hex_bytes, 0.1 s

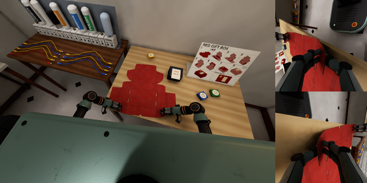R 194 706 182, -69 72 9, -70 -70 14, 0, tips 0 -7 145, 12 8 146, -12 9 147. L -144 706 222, 69 72 -8, -72 70 3, 0, tips 0 8 145, 12 -7 146, -12 -8 146. Base. Camera 738, 0 89 46, 100 0 0

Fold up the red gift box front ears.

80D80B8028077F97FAFFF80080080080080080080080080081080B7EE800800800FFF80080080080080080080080080077A8427D5
